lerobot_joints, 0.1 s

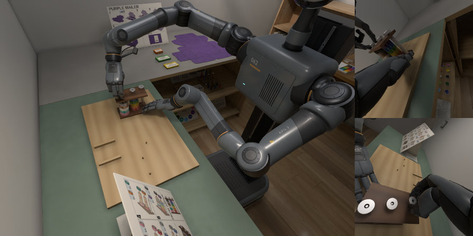R joints 86 79 -86 84 133 -60 -55, 621 -301 141, 0 -1 -100, 39 92 -1, 17, tips 16 30 123, 25 64 124, 6 62 124, -13 41 61. L joints 58 14 -77 101 25 -66 56, 447 -220 5, 4 -5 -100, -69 72 -6, 28, tips 58 -103 74, 33 -143 96, 6 -153 101, -22 -144 97. Torso joints 572. Base. Camera 707 388 660, -34 -62 -71, -90 44 5
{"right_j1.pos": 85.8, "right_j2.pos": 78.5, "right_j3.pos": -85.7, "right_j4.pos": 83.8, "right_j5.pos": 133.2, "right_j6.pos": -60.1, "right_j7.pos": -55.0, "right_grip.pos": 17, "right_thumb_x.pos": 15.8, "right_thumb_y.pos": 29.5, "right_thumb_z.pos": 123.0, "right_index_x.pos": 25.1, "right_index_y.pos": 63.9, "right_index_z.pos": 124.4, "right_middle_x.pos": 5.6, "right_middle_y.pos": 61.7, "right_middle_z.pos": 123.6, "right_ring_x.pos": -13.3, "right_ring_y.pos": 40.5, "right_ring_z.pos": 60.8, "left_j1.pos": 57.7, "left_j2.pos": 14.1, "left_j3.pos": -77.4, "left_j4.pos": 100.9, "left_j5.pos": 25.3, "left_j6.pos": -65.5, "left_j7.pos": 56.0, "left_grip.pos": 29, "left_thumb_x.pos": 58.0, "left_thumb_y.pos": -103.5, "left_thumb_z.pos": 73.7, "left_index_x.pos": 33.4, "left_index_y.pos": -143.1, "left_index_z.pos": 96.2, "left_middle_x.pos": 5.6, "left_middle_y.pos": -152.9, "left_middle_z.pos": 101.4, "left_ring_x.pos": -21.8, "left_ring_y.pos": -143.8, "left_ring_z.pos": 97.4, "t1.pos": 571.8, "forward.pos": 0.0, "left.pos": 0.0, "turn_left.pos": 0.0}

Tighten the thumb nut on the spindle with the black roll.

{"right_j1.pos": 89.5, "right_j2.pos": 84.3, "right_j3.pos": -92.1, "right_j4.pos": 95.5, "right_j5.pos": 122.6, "right_j6.pos": -46.0, "right_j7.pos": -30.1, "right_grip.pos": 2, "right_thumb_x.pos": 18.6, "right_thumb_y.pos": 40.4, "right_thumb_z.pos": 120.1, "right_index_x.pos": 24.1, "right_index_y.pos": 57.0, "right_index_z.pos": 122.9, "right_middle_x.pos": 5.6, "right_middle_y.pos": 58.5, "right_middle_z.pos": 122.3, "right_ring_x.pos": -13.2, "right_ring_y.pos": 40.6, "right_ring_z.pos": 58.7, "left_j1.pos": 58.4, "left_j2.pos": 13.2, "left_j3.pos": -77.3, "left_j4.pos": 99.0, "left_j5.pos": 29.4, "left_j6.pos": -66.8, "left_j7.pos": 54.5, "left_grip.pos": 14, "left_thumb_x.pos": 58.6, "left_thumb_y.pos": -103.1, "left_thumb_z.pos": 73.9, "left_index_x.pos": 33.2, "left_index_y.pos": -143.7, "left_index_z.pos": 95.7, "left_middle_x.pos": 3.6, "left_middle_y.pos": -133.1, "left_middle_z.pos": 118.1, "left_ring_x.pos": -22.0, "left_ring_y.pos": -143.6, "left_ring_z.pos": 97.4, "t1.pos": 571.2, "forward.pos": 0.0, "left.pos": 0.0, "turn_left.pos": 0.0}
